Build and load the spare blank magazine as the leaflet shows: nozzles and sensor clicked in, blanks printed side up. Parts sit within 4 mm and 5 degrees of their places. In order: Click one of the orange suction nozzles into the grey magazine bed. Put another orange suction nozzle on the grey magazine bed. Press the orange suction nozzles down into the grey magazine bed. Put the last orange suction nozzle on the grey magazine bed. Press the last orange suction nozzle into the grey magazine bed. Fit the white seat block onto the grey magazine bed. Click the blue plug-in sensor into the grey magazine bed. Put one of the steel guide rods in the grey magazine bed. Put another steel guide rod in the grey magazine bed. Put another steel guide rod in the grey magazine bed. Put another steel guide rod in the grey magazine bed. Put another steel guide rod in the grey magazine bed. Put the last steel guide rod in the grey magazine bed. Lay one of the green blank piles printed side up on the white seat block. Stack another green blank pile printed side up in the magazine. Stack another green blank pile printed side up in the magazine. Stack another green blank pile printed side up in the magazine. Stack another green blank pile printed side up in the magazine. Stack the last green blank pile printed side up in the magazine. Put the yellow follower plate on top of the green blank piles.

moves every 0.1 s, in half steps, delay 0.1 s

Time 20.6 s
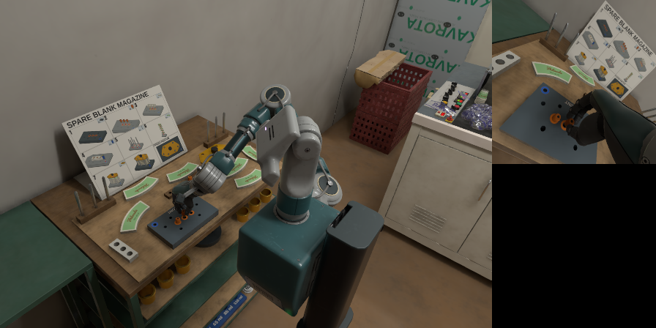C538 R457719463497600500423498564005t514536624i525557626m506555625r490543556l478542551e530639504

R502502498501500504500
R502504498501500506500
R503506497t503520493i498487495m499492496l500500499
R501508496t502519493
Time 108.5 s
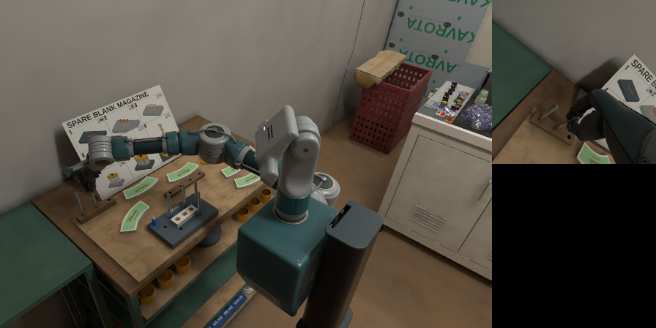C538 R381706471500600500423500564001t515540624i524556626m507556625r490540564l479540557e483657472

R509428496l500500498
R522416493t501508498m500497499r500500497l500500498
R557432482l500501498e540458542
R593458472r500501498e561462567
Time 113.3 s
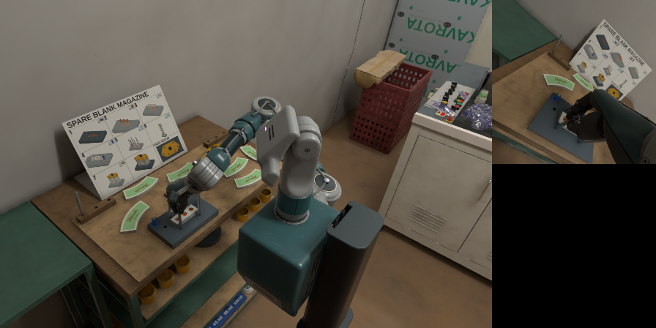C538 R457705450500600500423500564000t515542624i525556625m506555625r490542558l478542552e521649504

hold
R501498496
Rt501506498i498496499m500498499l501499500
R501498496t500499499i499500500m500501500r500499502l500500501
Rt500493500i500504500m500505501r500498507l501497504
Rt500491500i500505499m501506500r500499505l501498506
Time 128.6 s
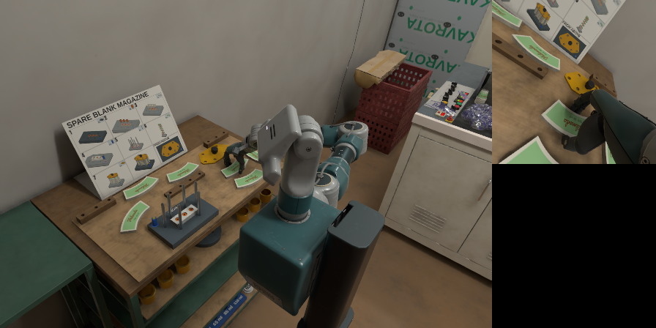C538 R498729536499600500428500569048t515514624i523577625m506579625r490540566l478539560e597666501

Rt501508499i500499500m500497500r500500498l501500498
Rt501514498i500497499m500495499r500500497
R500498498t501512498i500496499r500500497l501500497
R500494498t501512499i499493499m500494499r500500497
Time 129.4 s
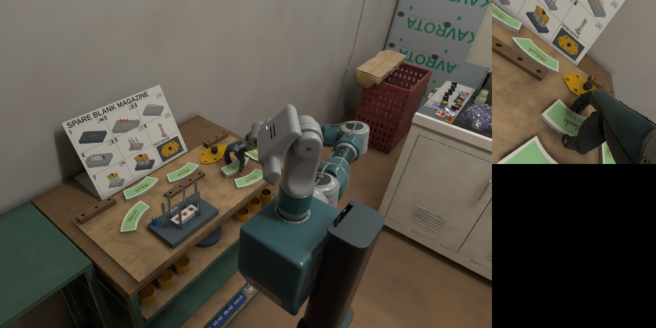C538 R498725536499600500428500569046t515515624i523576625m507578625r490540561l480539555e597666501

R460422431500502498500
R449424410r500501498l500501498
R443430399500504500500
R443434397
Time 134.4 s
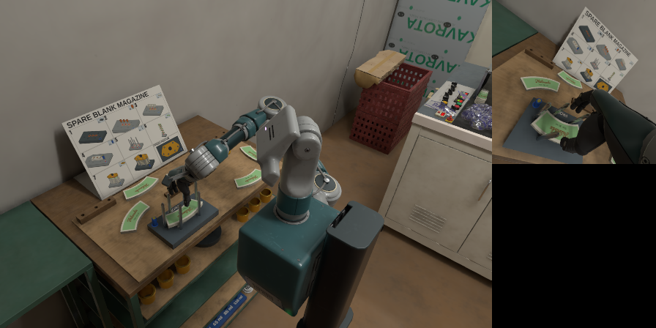C538 R454699462500600500434500575057t516510625i524583625m507583625r490540562l479540556e526648506

R412500572r500500502e486510497
R406526581500498500500m500501500r500500502e477520495
R406534581l500500502e471526493
R408542580502496500500e463530490
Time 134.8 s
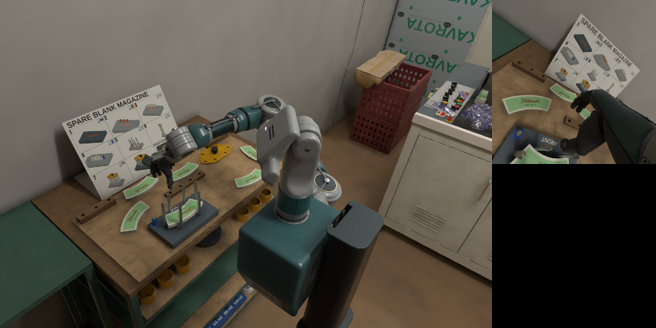C538 R438696476500600500433501574061t515509625i524585625m506585625r490541565l478540557e524649505

R409546578e460534487
R416552571502498502500l501499501e456536484
R426556563
R447560545502498502500r500499500
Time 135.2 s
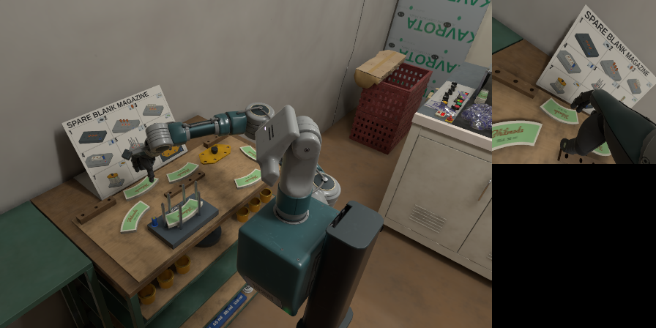C538 R419705492501600500432501573061t515509625i524585625m506585625r490541566l478540559e516655502

R468560525
R488550509
R496538499
R501520496
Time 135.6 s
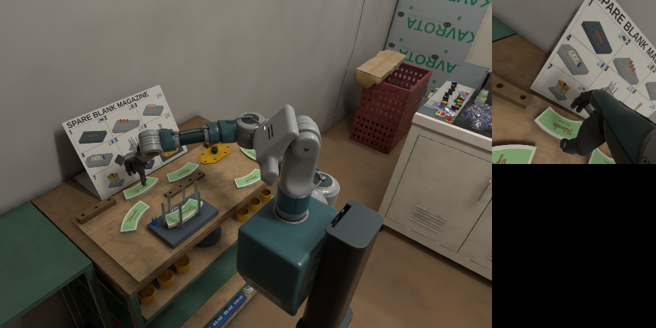C538 R411717500500600500431500572061t515509625i524585625m506585625r490540566l479539560e511662500

R501508496500500500500
hold
hold
hold
R501510496
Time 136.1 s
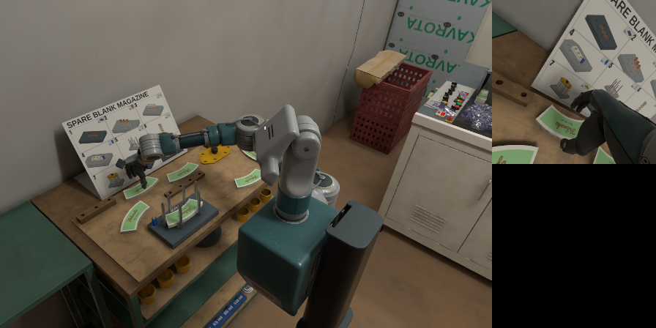C538 R411720500500600500431500572061t515509625i524585625m506585625r490540566l479539560e511663500

R501524496
R500534498e494510499
R498538498t500502500i500497500m500497500
R498532498t500504500i500495500m500495500
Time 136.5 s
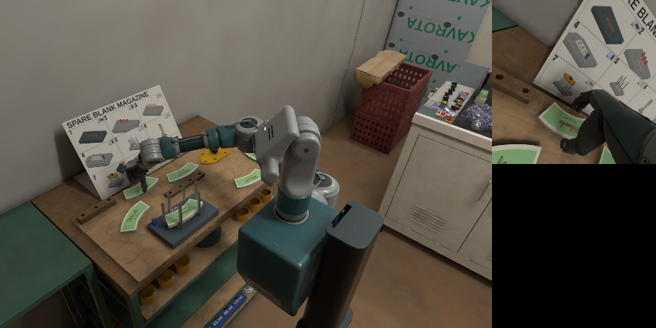C538 R411725500500600500431500572061t515509625i524585625m506585625r490540566l479539560e510665500

R501528496t500504500i500495500m500495500
Rt500504500i500495500m500495500
R500504498t500504500i500495500m500495500
R500500498t500504500i500495500m500495500
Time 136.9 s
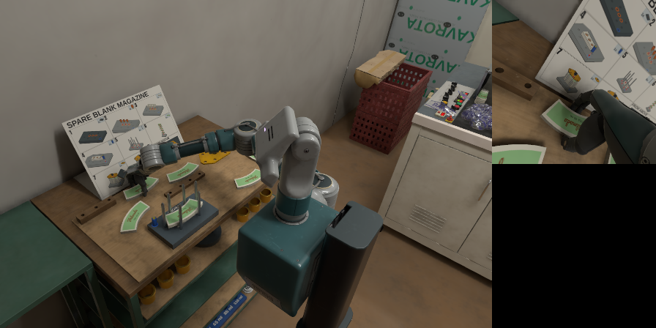C538 R410730499500600500431500572051t515513625i524579625m506579625r490540566l479539560e510668499

Rt500499500i500495500m501500500
Ri500495500m500501500
Rt500504500i499499500m500498500
Rt501510499i499498499m500496499r500501498l500501498
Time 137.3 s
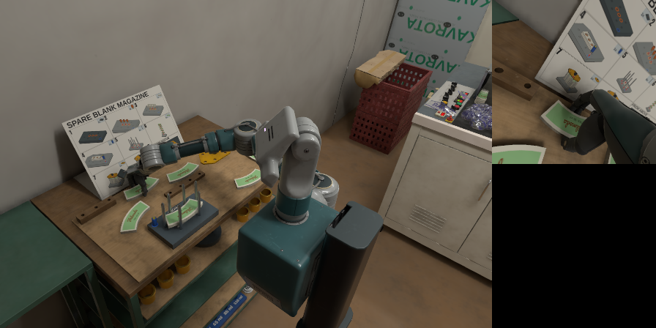C538 R410730500500600500431500572049t515512625i524574626m506578625r490540566l479539560e510668499

Rt501514498i499497499m500494498r500500497l500500497
Ri500495499r500500497l501500497
Rt501513499i500494500m500494499r500500497l501500497
R500500498r500500497
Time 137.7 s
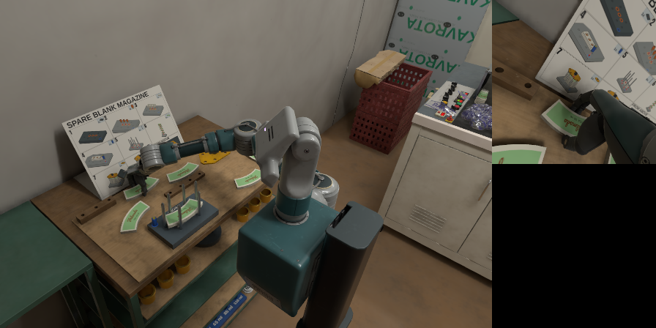C538 R411730499500600500431500572046t515515624i524575625m506577625r490540563l479539557e510668499

R500502498t500512499r500500497l500500498
Rr500500497l500500498
hold
Rr500501498l500501498
hold
R503492497
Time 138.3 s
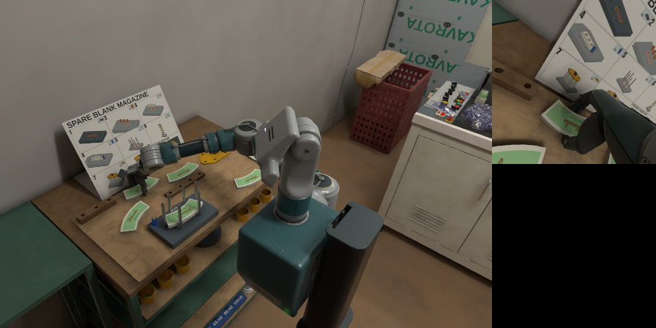C538 R410730500500600500431500572046t515514625i524575626m507577625r491540558l479540553e510668499

R506474493r499501498l500501499
R516452483
R534434467
R552424450i499494499r500502499l500501499
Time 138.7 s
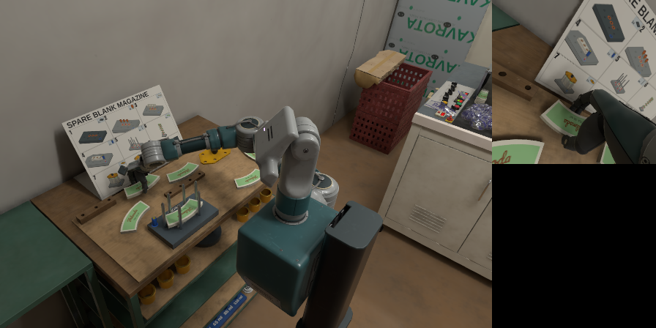C538 R413723498500600500431500572046t515514625i524575626m507577625r490541556l478541552e511666500

R567418439500502498500e535450516
R575418431
R578420425500502500500
R581426424500502500500
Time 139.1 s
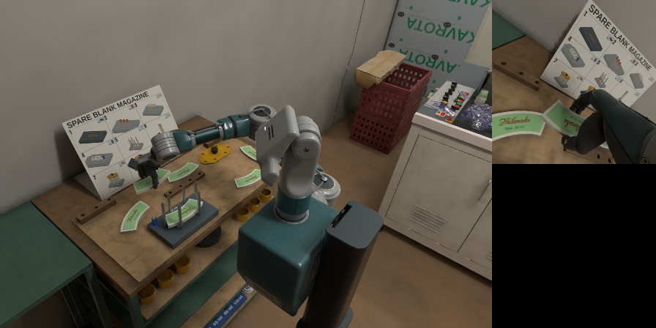C538 R427707485500600500432500573046t515514625i524575626m507577625r490543556l478542551e519656504

R583428422e530456505
R583436422500502498500e524456501
R583444422e520462501
R575464431498502498500e513474499
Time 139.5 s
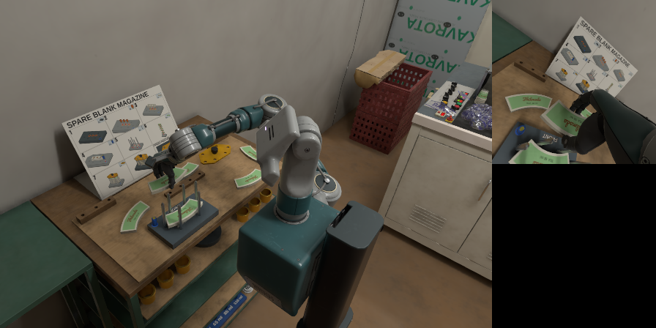C538 R444693470499600501433499574046t515514625i524575626m507577625r490543556l478542551e526648505

R562488442e506486499
R540510460
R519524478
R506524491
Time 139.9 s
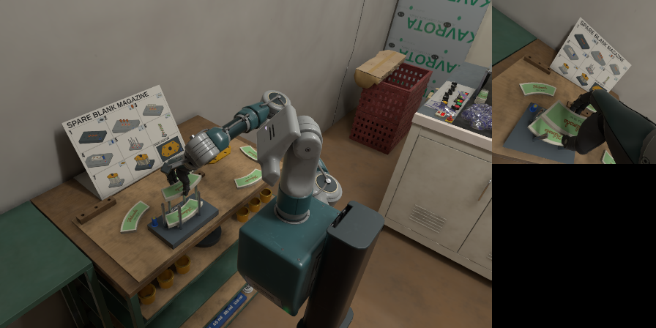C538 R456691460500600500433500574046t515514625i524575626m507577625r490543556l478542551e527644505

hold
hold
hold
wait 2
R498510500
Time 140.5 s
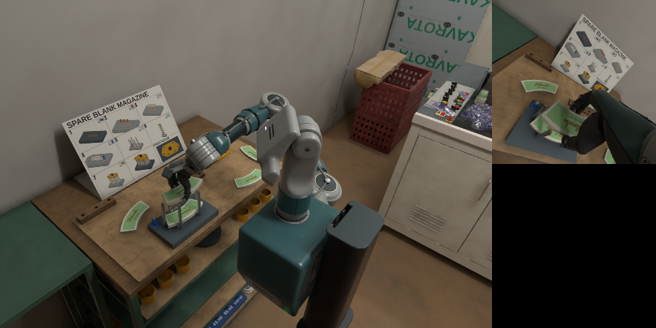C538 R456694460500600500433500574046t515514625i524575626m507577625r490543556l478542551e527646505

R498518502
R498526500
R498528498
R501538496
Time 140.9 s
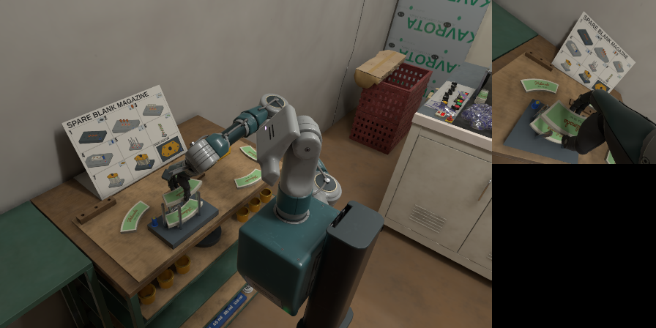C538 R456697461500600500433500574046t515514625i524575626m507577625r490543556l478542551e527648506

R500544498502500502500
R500552498e499526504
R500554498e498522502
R500550498e498526502
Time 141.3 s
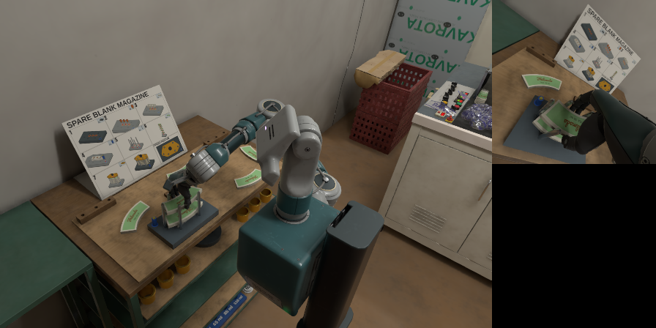C538 R456707461499600500433499574046t515514625i524575626m507577625r490543556l478542551e526653506

R500542498e498526502
R500530498
R501518496
hold
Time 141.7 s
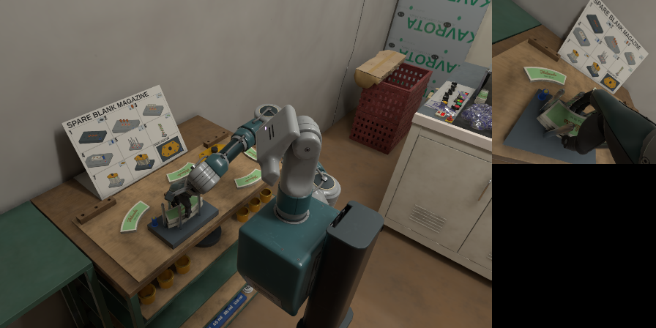C538 R456716461499600500433499574046t515514625i524575626m507577625r490543556l478542551e525657507

hold
R500500498
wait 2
R500498498t501509499i500496499m499495499
Rt500503500i500499500m500498500
Rt500499500i500501500m500501500
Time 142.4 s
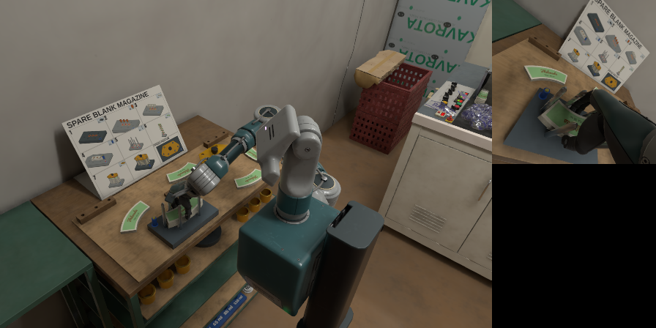C538 R456717461499600500433499574046t515514625i524575626m506577625r490543556l478542551e525658507

Rt500499500i500501500m500501500
Rt500498500i500502500m500502500
R499494496t500498500i500502500m500503500
R499474496t500496500i500506500m500505500r500499501l500499501
R501450496t500498500i500506500r500499502
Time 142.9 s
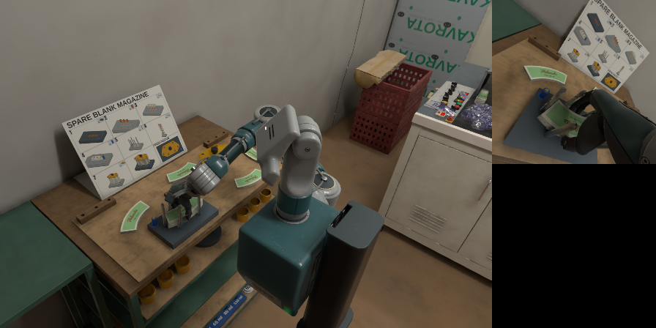C538 R456716461499600500433499574051t515512625i524577626m506579626r490543556l478542551e525658507

R500416498m500502500r500498506l501498505
R499396504r500499504l501499503e519442498
R493408539500502500500t500501500r500497504l501499506
R488440579500504498500r500498503
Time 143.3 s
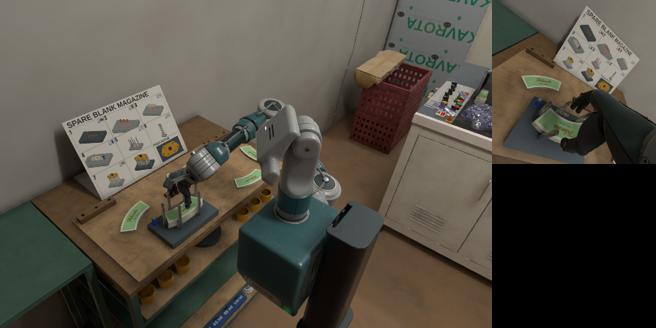C538 R455701461499600500433499574058t515510625i524583626m506583626r490541560l479540555e527650506

R485478613498506498500r500499503l500499504
R482504625500506500500r500500502
R481520627500506500500r500500502
R479526627502506500500r500501501e541524511
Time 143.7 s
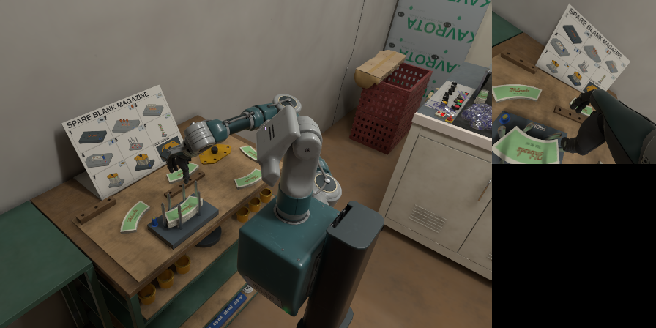C538 R452694482500600500436500577057t515510625i524583626m506583626r490539564l478539559e539650509

R480534625502508500500r500501501e525520506
R481542621r500501501e515526505
R483552613502506500500e511528505
R486560599502506500500
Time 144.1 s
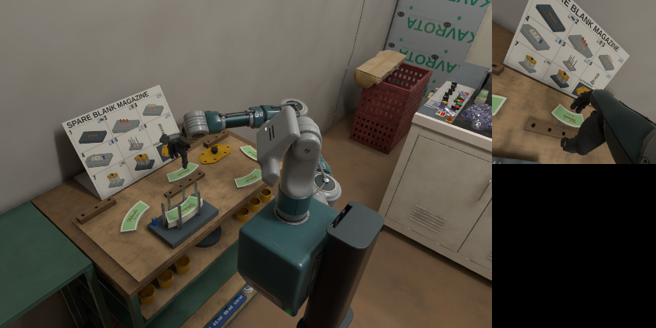C538 R448701509501600500439501579057t515510625i524583626m506583626r490540565l478539559e544654511

R489566565
R492566535
R498556510
R500540500
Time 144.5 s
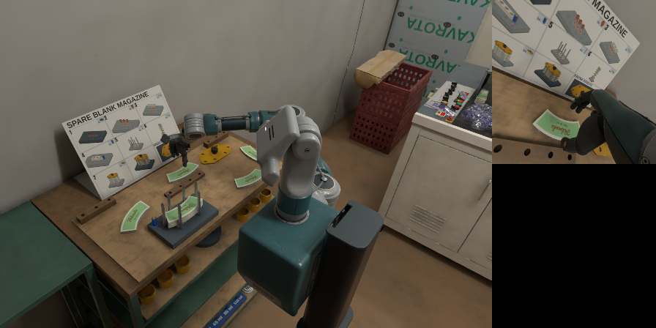C538 R445714525501600500442501581057t515510625i524583626m506583626r490540566l478539559e544660511

R501520496
hold
hold
R499498496
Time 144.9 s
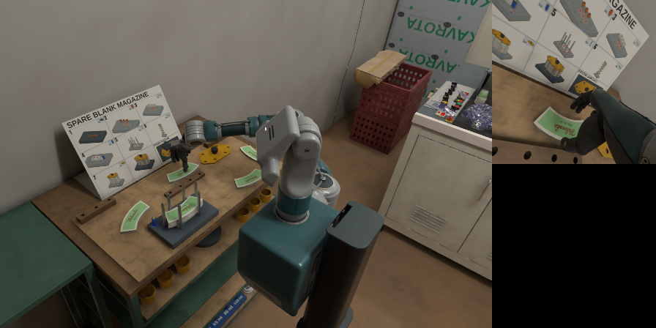C538 R445719526500600500441500581057t515510625i524583626m506583626r490540566l478539559e544663511

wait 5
R501498496
hold
hold
hold
R500512498500498500500
R500526498500496502500
R500532498
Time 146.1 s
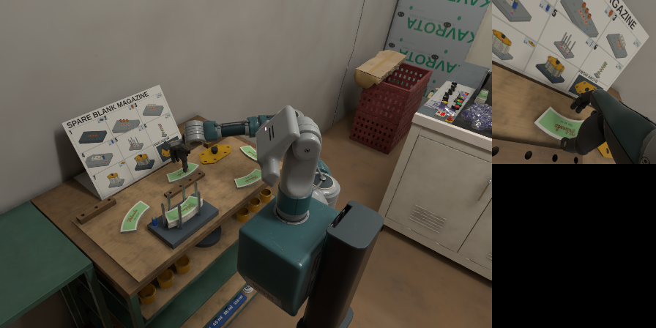C538 R445720525500600500441500581057t515510625i524583626m506583626r490540566l478539559e544663511

R500528498500498500500
R501526496
R499522496t500502500i500498500m500497500e498502500
R498516500t500504500i500495500m500495500
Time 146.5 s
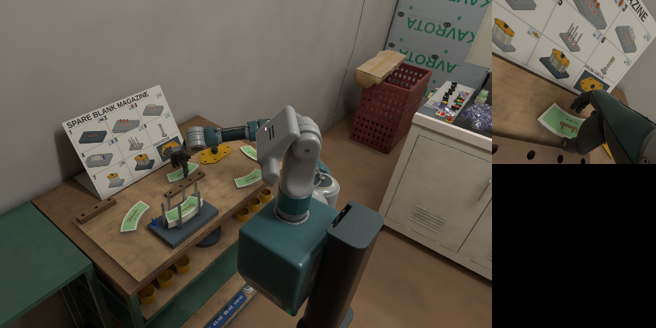C538 R445727525500600500440500580057t515510625i524583626m506583626r490540566l478539559e544666512

R497510503t500504500m500495500
R498506502t500499500i500495500m500494500
Ri500495500m500494500
Ri500494500m500500499
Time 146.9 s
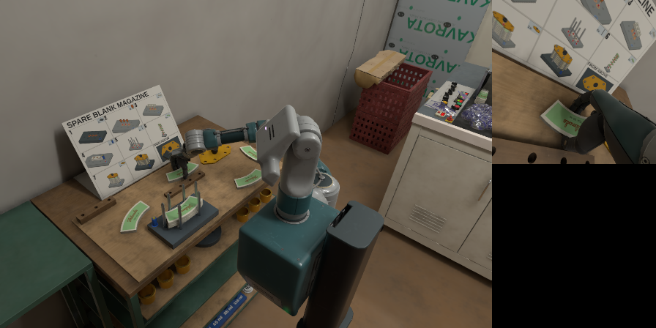C538 R445729526500600500440500580050t515512625i524578626m506578626r490540566l478539559e543667511

Ri500494500
Ri500494500m500502500
Rt500503499i500498499m500499500
Rt501508499i500498499m500496499r500500499l501500499
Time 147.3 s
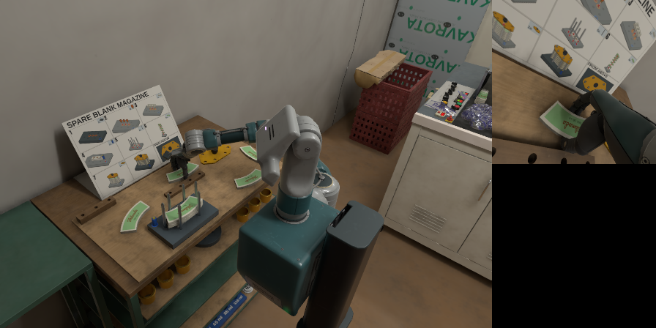C538 R445729526500600500440500580050t515510625i524572626m506578625r490540566l478539559e543667511

Rt501513499i499496499m500494499r500500497l501500497
Rt501509499i499496499m500496499r500500498l501500498
Rt500502500i500498500m500499500r500500501l500500501
Rt500497500i501500500m500502500
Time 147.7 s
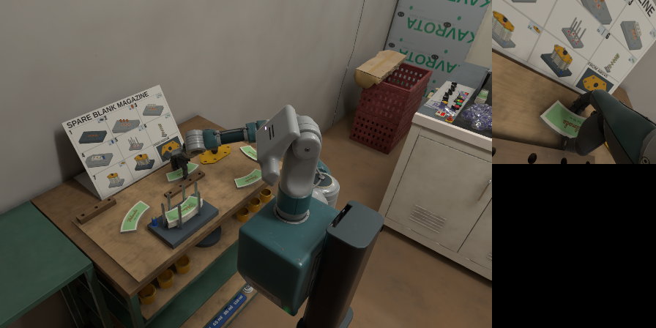C538 R445729526500600500440500580047t515512624i524573625m506575625r490540564l479539557e543667511

Rt500497500i500501500m500503500
Rt500497500i500502500m500503500
Rt500497500i500503500m500503500
Rt500499500i500505500m500504500
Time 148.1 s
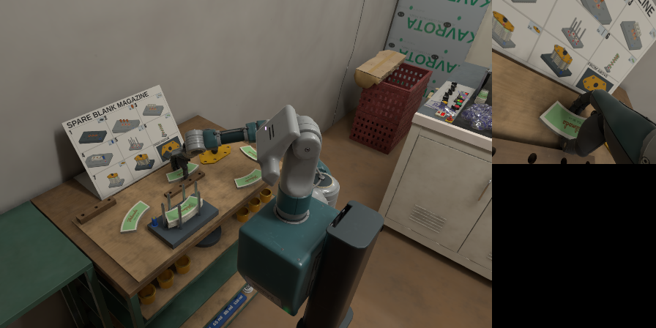C538 R445729526500600500440500580053t515509624i524574625m507578625r490540565l479539559e543667511

Rt500502500i500507500
Rt500504500
R501500494
R504500493t500504500i500496500m500498500
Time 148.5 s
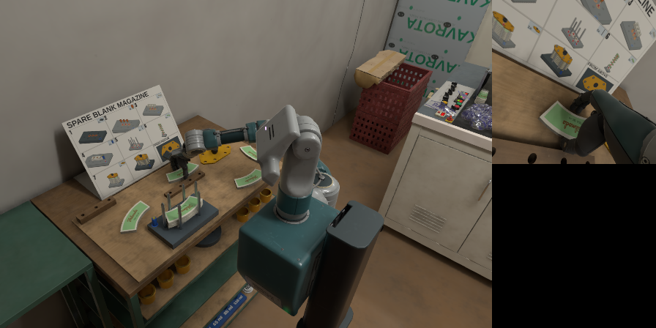C538 R445729526500600500440500580056t515510624i524581625m507582625r490540566l479539559e543667511

Rt500506500m500495500
Rt500506500i500495500
R500500498t500505500i500495500m500496500
Rt500499500i500495500m500501500
Rt500502500i499499500m500499500
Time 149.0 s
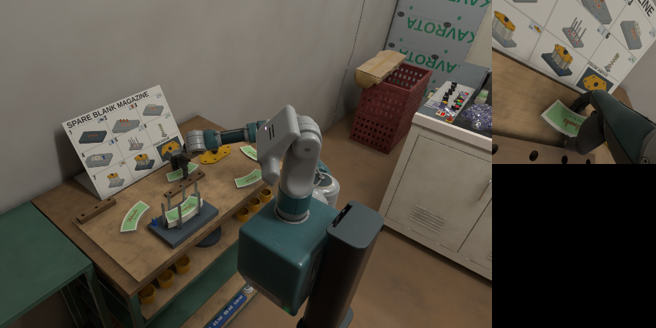C538 R445730525500600500440500580048t515514624i524576626m507579625r490540566l479539559e543667511

Rt501507500i499498500m500497500r500500499l500500499
Rt501513499i499496499m500495499r500500497l500500497
Ri499495499l501500497
Rt501513498i499493499m499494499r500500497
Rr500500497l501501498
Ri500493499l501501498
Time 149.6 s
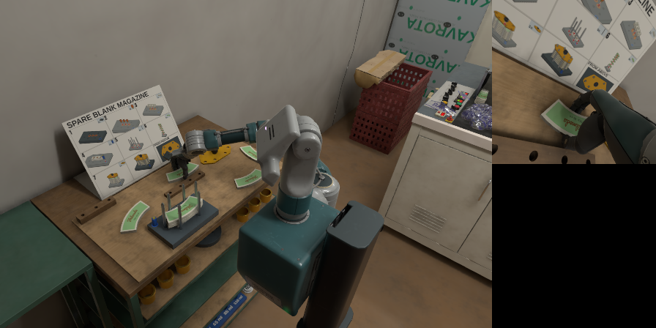C538 R445730525500600500440500580046t515515624i523576625m507578625r490540562l479539556e543667511

Rr500500497l500500498
Rt500512499m500494499l500500498
Rr500501497l500500498
hold
hold
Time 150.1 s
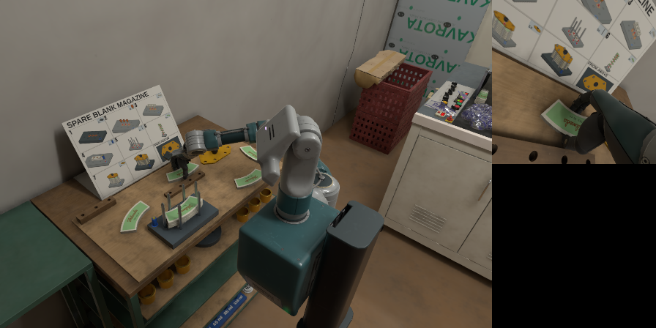C538 R445730526500600500440500580046t515515624i524575625m506578625r491540559l479540553e543667511

R501482496r499501499l500501499
R501462494
R502438482
R504426464502498500500r500501499l500501499
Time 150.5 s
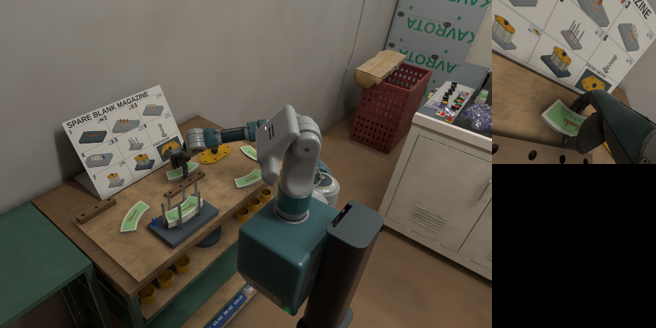C538 R445726525500600500440500580046t515515625i524575625m506578625r490541557l479541552e544665511

R508422436
R514424413500496500500e504464499
R517428397e500464498
R518430393500496500500e493466496
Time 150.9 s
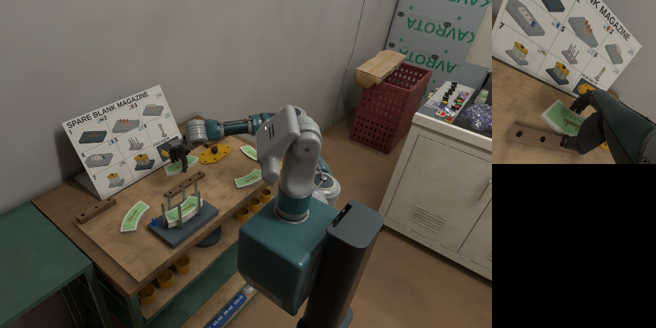C538 R447711514500600500438499579046t515515625i524575625m506578625r490542556l478541551e545659512

R517436389500496500500e483468494
R515440387498496500500e477464493
R516444385498496498500
R516448385500494498500
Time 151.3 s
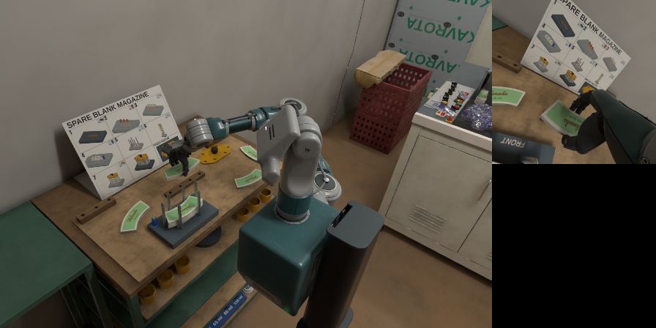C538 R451698491499600500436499577046t515515625i524575625m506578625r490542556l478542551e542652510

R515458387
R516470395500496500500
R514492413498496500500
R511512435e468492489
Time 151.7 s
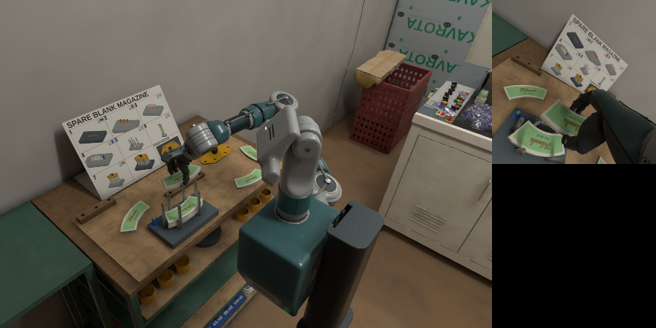C538 R455689469499600501434499575046t515515625i524575625m506578625r490542556l478542551e533645507

R505524462
R502526484
R501518496
R500506498
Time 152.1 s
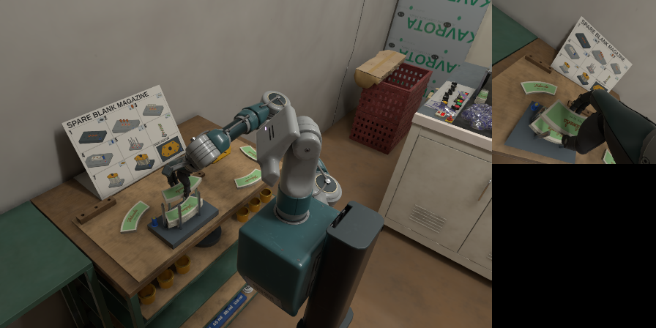C538 R456693460500600500433500574046t515515625i524575625m506578625r490542556l478542551e527645505

hold
hold
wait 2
R498506498503500497500
R498514500503500495500
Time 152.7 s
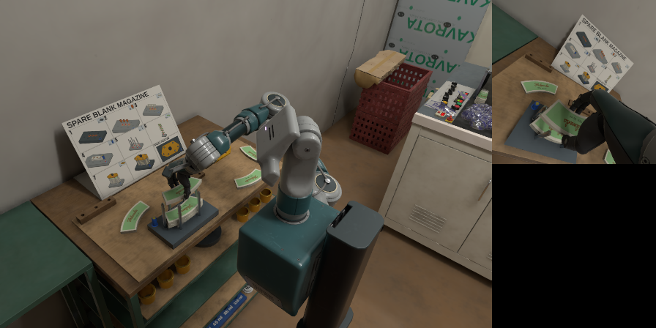C538 R456694460500600500433500574046t515515625i524575625m506578625r490542556l478542551e527646505

R498520500
R500524500
R500530498
R500536498
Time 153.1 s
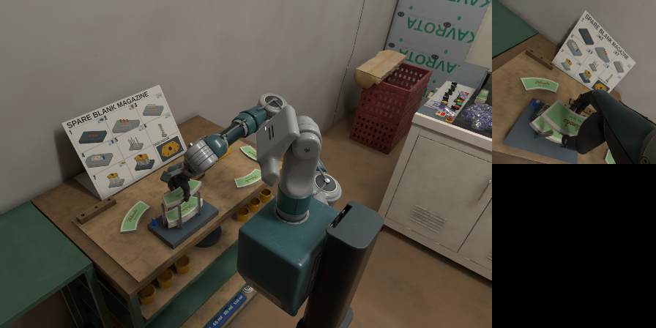C538 R456698461502600501433501574046t515515625i524575625m506578625r490542556l478542551e526647505

R501546496t499513498r500501500
R501550496e497524503
R501548496e496522501
R500540498e498522502
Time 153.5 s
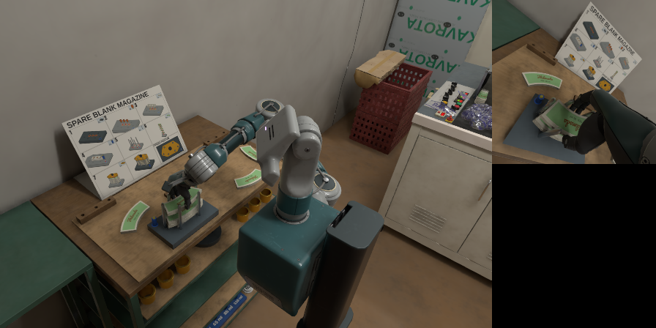C538 R456707461502600501433501574046t514515624i524575625m506578625r490543556l478542551e525652506

R500528498e498516500
R500516498
hold
Rt502512498
